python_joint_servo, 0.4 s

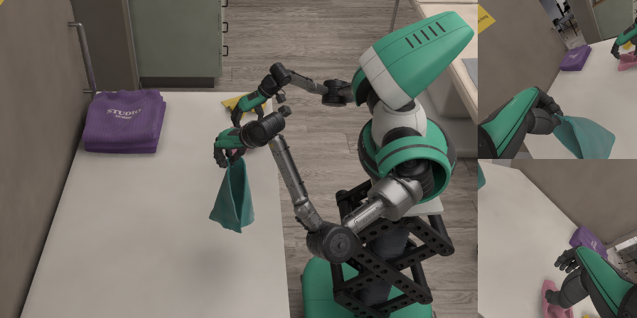R joints 28 45 -10 128 44 -93 25, 471 -234 972, 1 1 -100, 99 17 1, 50, tips 15 14 124, 20 79 125, 4 79 126, -13 80 122, -28 82 109. L joints 75 38 -24 102 72 -101 6, 520 174 1179, 7 -6 -100, -79 61 -9, 0, tips 9 -45 123, 20 -55 125, 0 -57 128, -13 -50 122, -27 -50 109. Torso joints 250. Base. Camera 498 1239 2139, 0 -74 -67, -100 -1 1
right.servo_j([0.482, 0.787, -0.167, 2.228, 0.768, -1.619, 0.428])
right.gripper.move(0.050)
right.move_thumb(0.015, 0.014, 0.124)
right.move_index(0.020, 0.079, 0.125)
right.move_middle(0.004, 0.079, 0.126)
right.move_ring(-0.013, 0.080, 0.122)
right.move_little(-0.028, 0.082, 0.109)
left.servo_j([1.313, 0.671, -0.427, 1.779, 1.250, -1.759, 0.112])
left.gripper.move(0.000)
left.move_thumb(0.009, -0.045, 0.123)
left.move_index(0.020, -0.055, 0.125)
left.move_middle(0.000, -0.057, 0.128)
left.move_ring(-0.013, -0.050, 0.122)
left.move_little(-0.027, -0.050, 0.109)
torso.move(0.250)
base.move(0.000, 0.000, 0.000)

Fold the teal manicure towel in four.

right.servo_j([0.481, 0.787, -0.166, 2.228, 0.769, -1.619, 0.428])
right.move_index(0.021, 0.079, 0.125)
right.move_ring(-0.013, 0.079, 0.121)
left.servo_j([1.314, 0.671, -0.428, 1.780, 1.249, -1.760, 0.113])
left.move_thumb(0.020, -0.082, 0.100)
left.move_index(0.020, -0.035, 0.115)
left.move_middle(0.005, -0.038, 0.119)
left.move_ring(-0.012, -0.048, 0.121)
